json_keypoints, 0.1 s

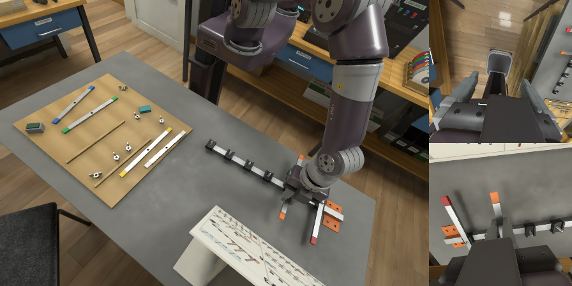R 432 -463 60, 1 0 -100, -100 -9 -1, 13. L 350 25 321, 0 0 -100, 0 -100 0, 94. Base. Camera 290 -800 593, -20 54 -81, 82 55 16
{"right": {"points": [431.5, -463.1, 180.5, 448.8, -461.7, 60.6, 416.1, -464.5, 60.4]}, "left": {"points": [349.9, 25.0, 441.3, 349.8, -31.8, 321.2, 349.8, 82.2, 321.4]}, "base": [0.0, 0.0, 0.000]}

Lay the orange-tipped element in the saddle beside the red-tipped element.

{"right": {"points": [431.8, -463.3, 175.2, 442.7, -462.3, 55.3, 422.8, -464.1, 55.1]}, "left": {"points": [349.8, 24.9, 441.3, 349.7, -31.9, 321.2, 349.7, 82.1, 321.5]}, "base": [0.2, 0.0, 0.000]}
